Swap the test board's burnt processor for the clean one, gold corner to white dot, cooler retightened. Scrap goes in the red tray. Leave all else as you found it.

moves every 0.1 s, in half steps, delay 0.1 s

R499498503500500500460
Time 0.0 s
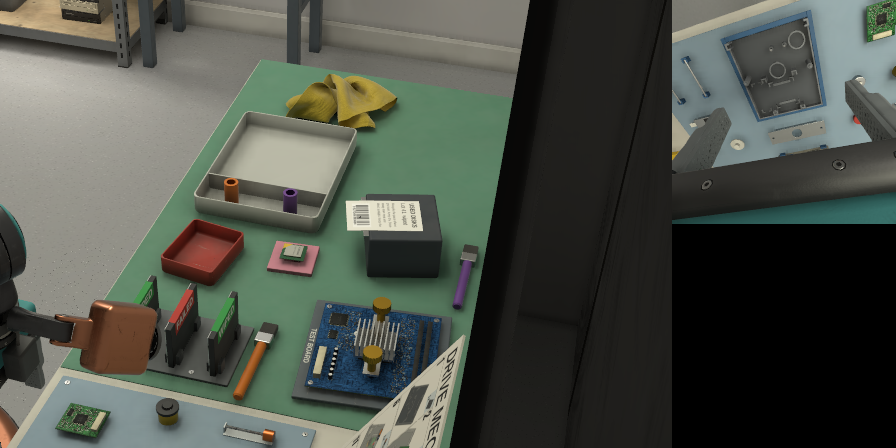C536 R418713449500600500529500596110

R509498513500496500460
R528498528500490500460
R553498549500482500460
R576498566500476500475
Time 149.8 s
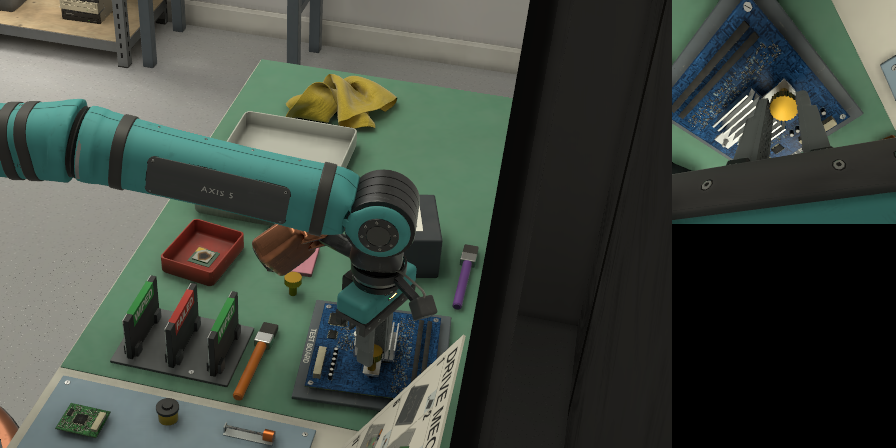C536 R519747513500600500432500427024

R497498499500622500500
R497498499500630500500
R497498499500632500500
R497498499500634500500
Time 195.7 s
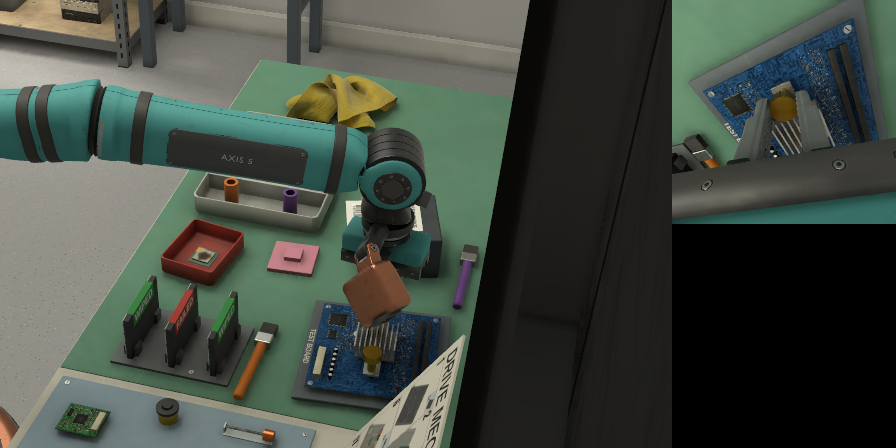C536 R523747537500600500584500446024

R497498499500646500500
R497496499500608500500
hold
R497496499500526500500
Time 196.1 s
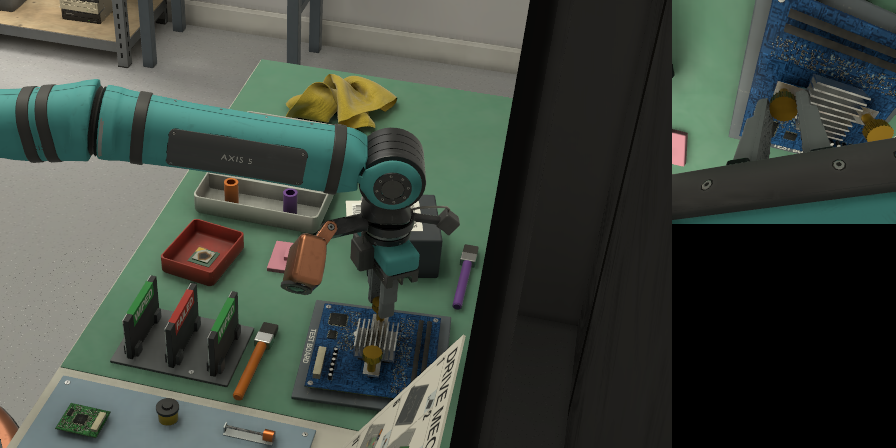C536 R523747537500600500527500404024

hold
hold
hold
R497496499500500500510
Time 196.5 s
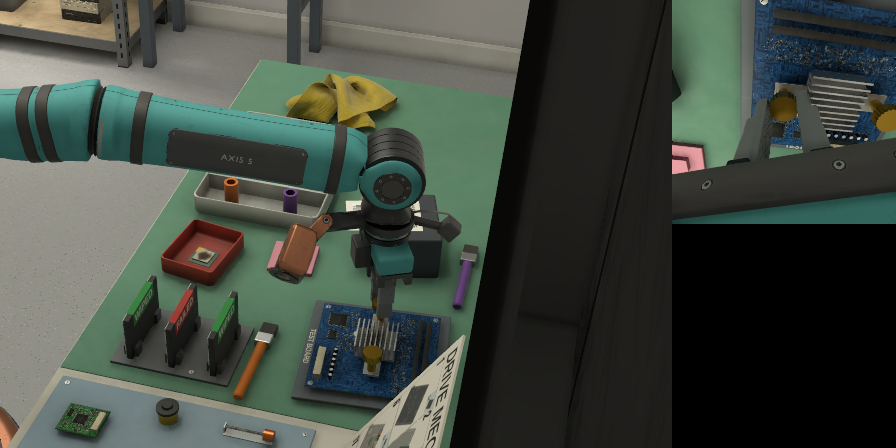C536 R523747537500600500521500402024

R497496499500500500509
hold
hold
R497498499500492500500
R497498499500454500500
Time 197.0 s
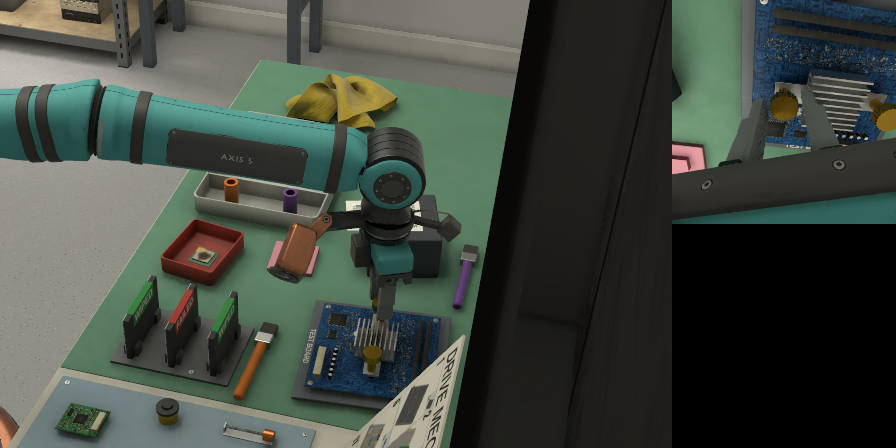C536 R522747537500600500521500402033

R497498499500410500500
R497498499500372500500
R497496499500354500500
R497496499500348500500
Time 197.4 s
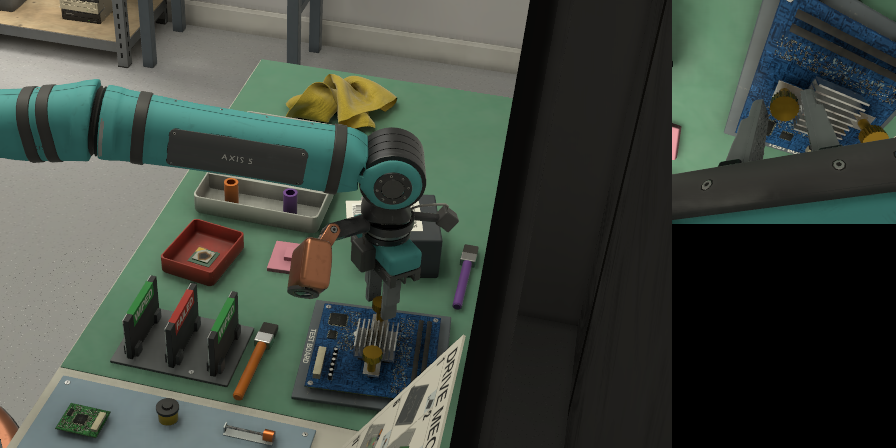C536 R522747537500600500562500422033

R497496499500348500500
R499496498502348499500
R499496498501346497500
R497496499501346497500
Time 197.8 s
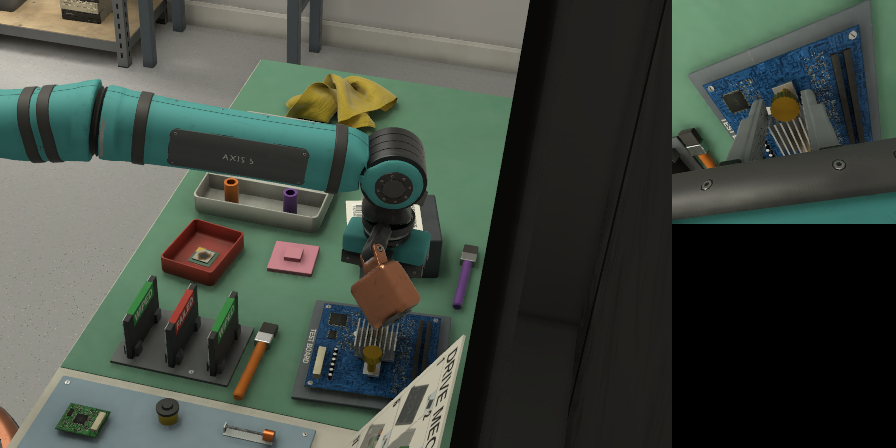C536 R523747537499600500600501492033

R497496499501346497500
R497496499500346500500
R497498499500346500500
R497498499500346500500
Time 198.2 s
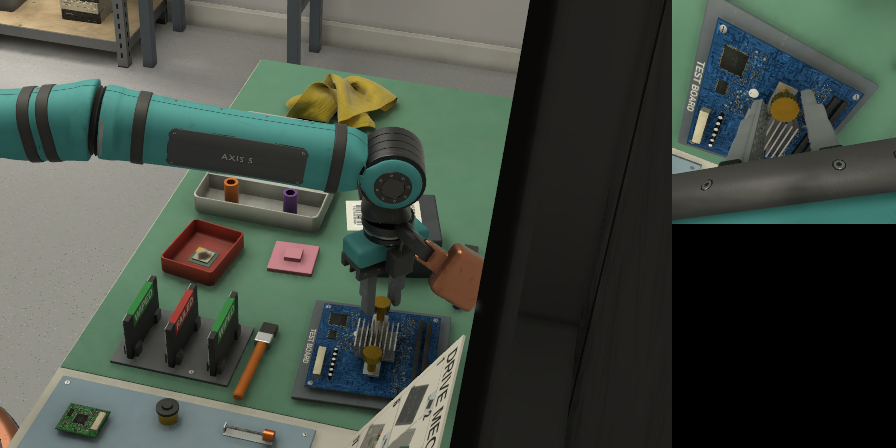C536 R522747537499600500573501568033

R497498499502348499500
R497496499502348499500
R499496498502348499500
R499496498502346499500
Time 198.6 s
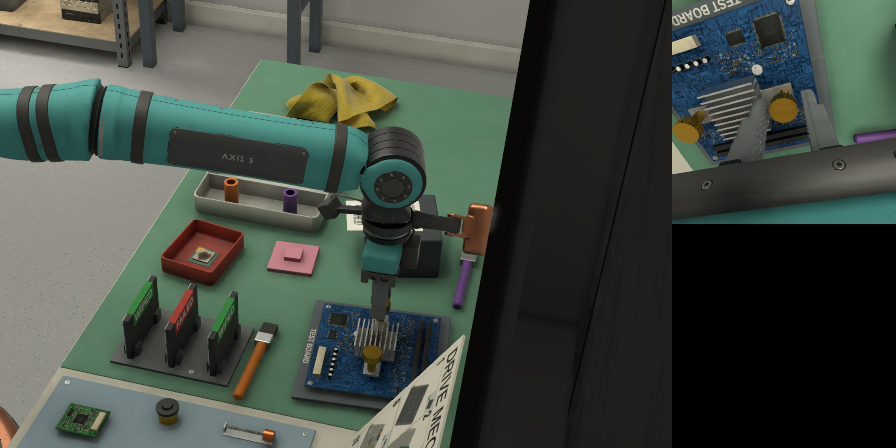C536 R522747537500600499510501599033

R499496498502346499500
R496498497502346499500
R496498497500346500500
R497498499500346500500
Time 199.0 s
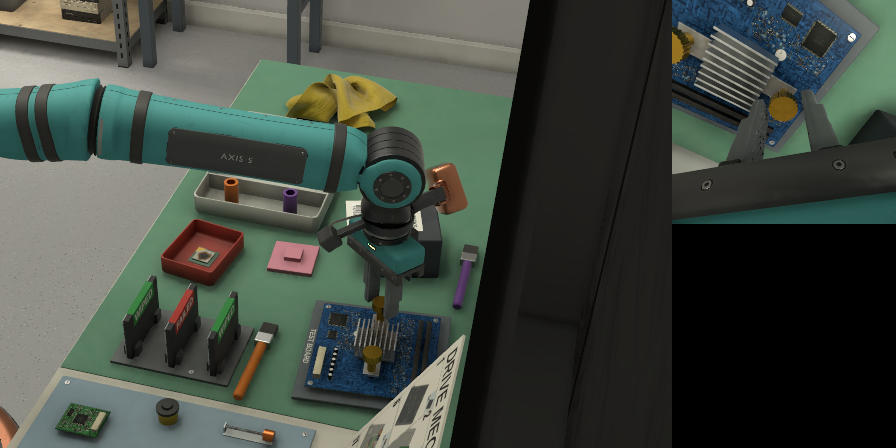C536 R523747537500600500426500568033

R497496499501346502500
R497498499501346502500
R497496499501354502500
R497498499500392500500
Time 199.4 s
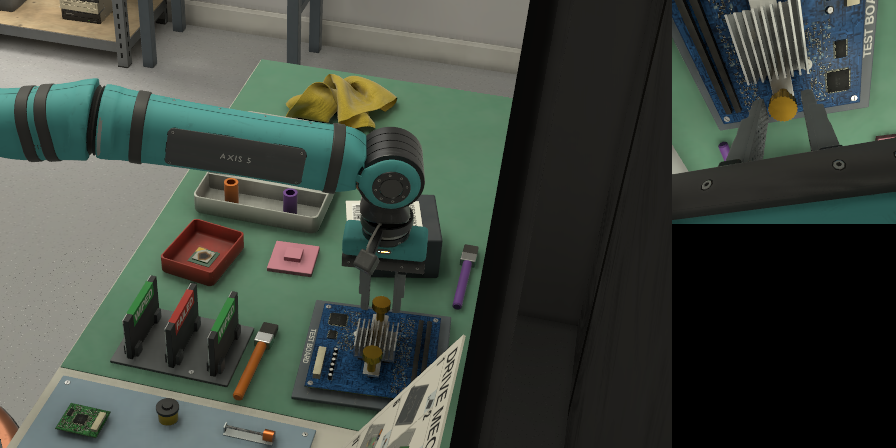C536 R522747537500600500400500491033

hold
hold
R499496498500494500467
hold
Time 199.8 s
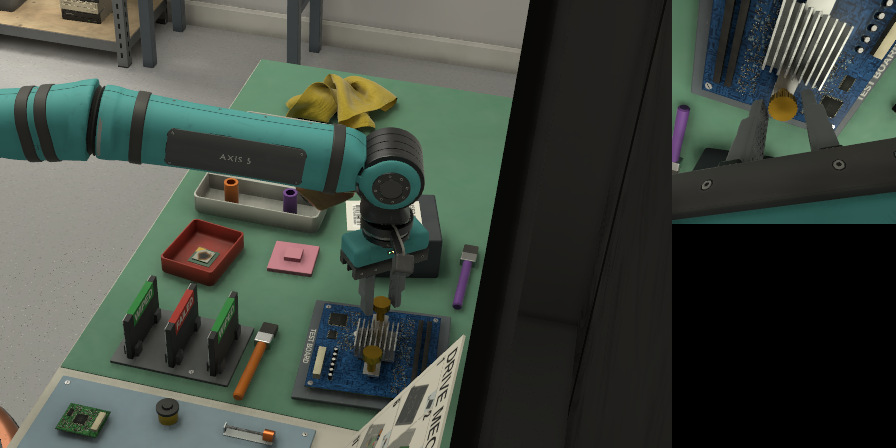C536 R522747537500600500410500456033

hold
hold
R497496499500508500500
R497496499500546500500
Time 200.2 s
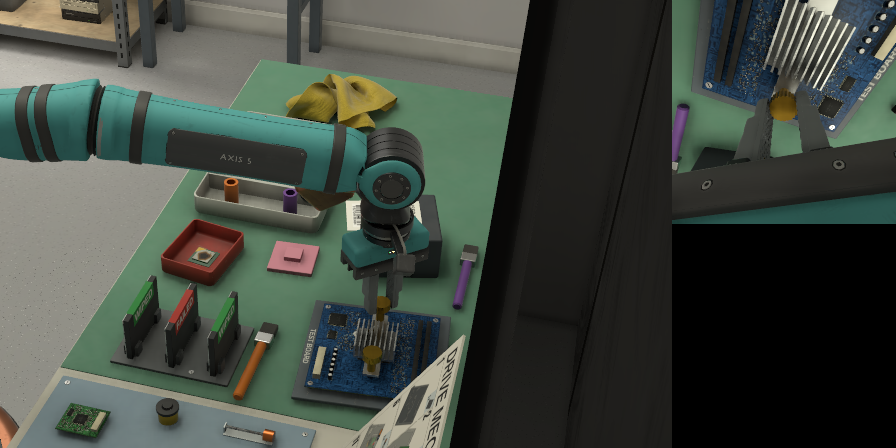C536 R522747537500600500410500457024

R497496499500590500500
R497496499500626500500
R496496497500644500500
R496496497500650500500
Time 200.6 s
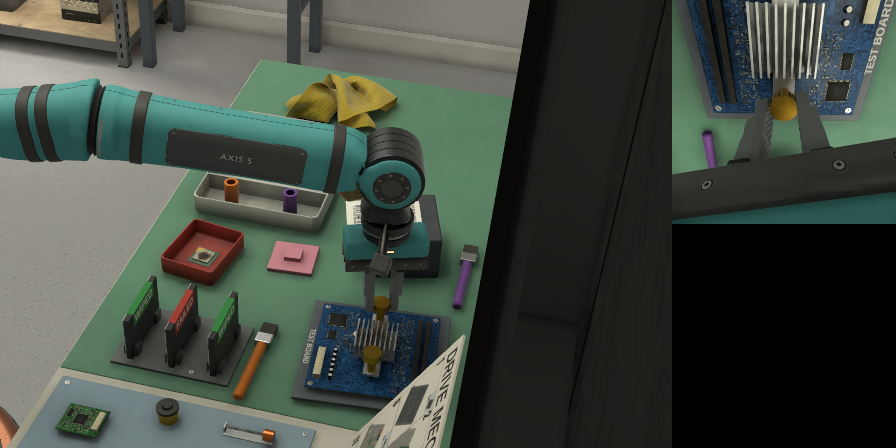C536 R523747537500600500401500510024

R496496497500654500500
R496496497500654500500
R496496497500654500500
R496496497500654500500
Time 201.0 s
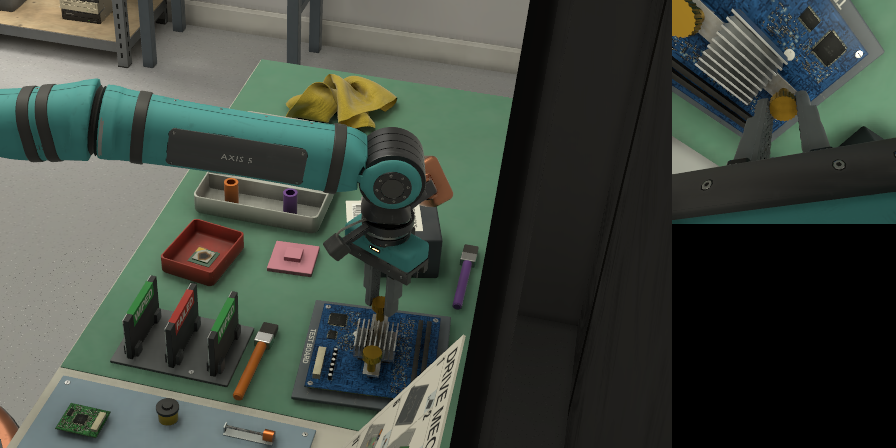C536 R523747537500600500440500580024

R495496498500654500500
R495496498500654500500
R496496500500654500500
R496496500500654500500
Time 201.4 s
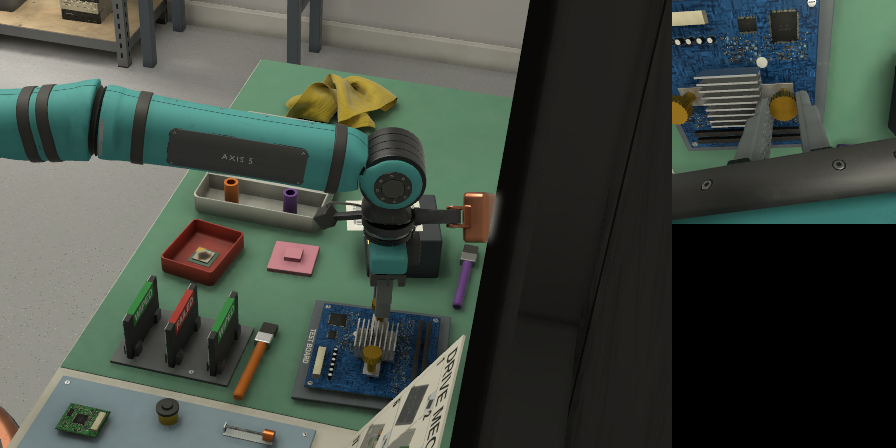C536 R523747537500600500518500598024

R496496500500652500500
R496496500500652500500
R496496500500652500500
R496496500500654500500
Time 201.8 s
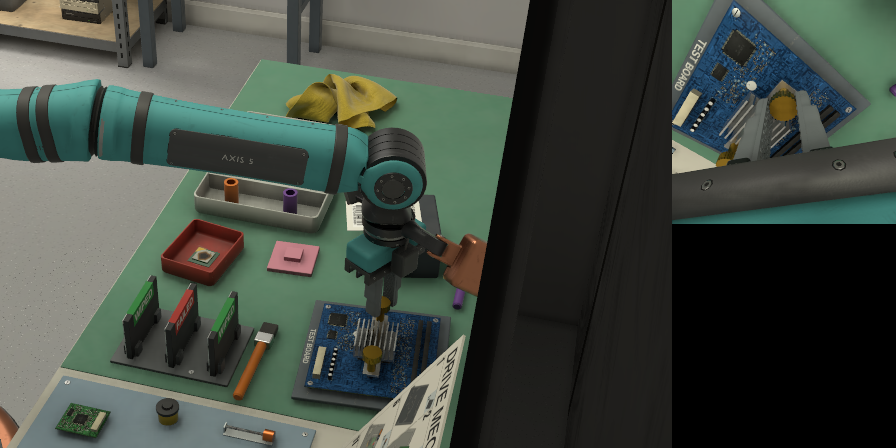C536 R523747537500600500584500554024

R496496500500654500500
R496496500500654500500
R497496499500654500500
R497496499500654500500
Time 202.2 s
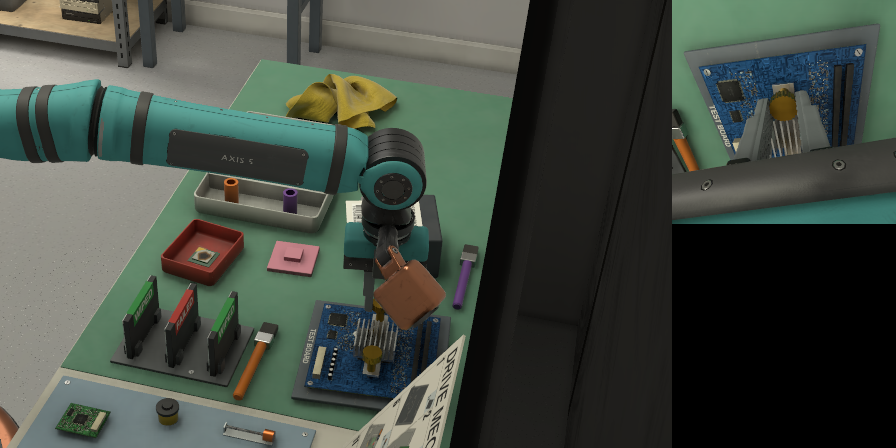C536 R523747537500600500597500474024

R498496501500654500500
R498496501500654500500
R498496501500646500500
R498496501500608500500
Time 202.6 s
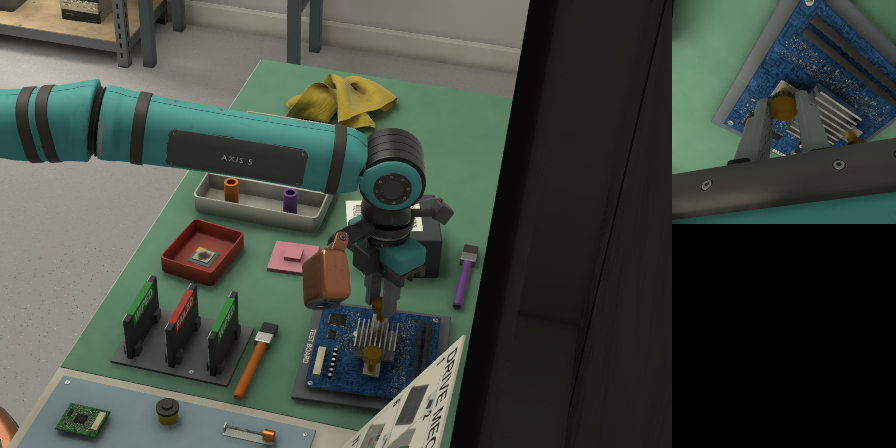C536 R522747537500600500547500411024

hold
hold
hold
R497496499500502500500
